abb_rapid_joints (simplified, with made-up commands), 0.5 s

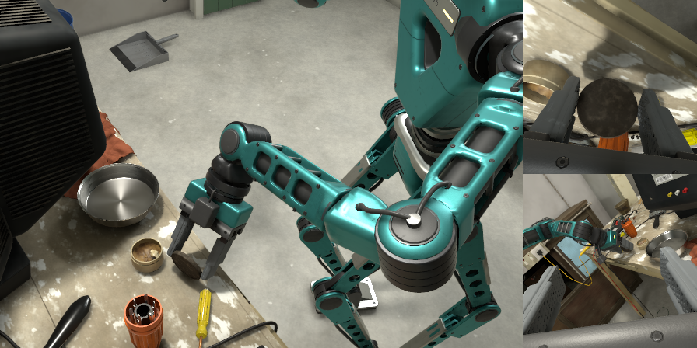R joints 34 42 -7 82 -55 85 -43, 497 -236 255, 13 99 -7, 91 -15 -39, 94. L joints 69 45 -88 103 -139 88 -68, 511 257 32, 40 34 -85, -74 67 -8, 58. Torso joints 156. Camera 524 760 721, -15 -70 -70, -99 14 8
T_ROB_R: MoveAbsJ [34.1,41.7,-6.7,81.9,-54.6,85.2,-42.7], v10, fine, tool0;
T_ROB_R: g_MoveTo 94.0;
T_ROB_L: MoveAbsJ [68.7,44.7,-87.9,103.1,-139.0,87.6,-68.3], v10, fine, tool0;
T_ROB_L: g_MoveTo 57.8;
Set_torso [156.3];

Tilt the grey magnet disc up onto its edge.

T_ROB_R: MoveAbsJ [34.1,41.7,-6.7,82.0,-54.6,85.2,-42.7], v10, fine, tool0;
T_ROB_L: MoveAbsJ [69.6,43.4,-90.8,103.3,-141.9,89.7,-71.9], v30, fine, tool0;
T_ROB_L: g_MoveTo 50.2;
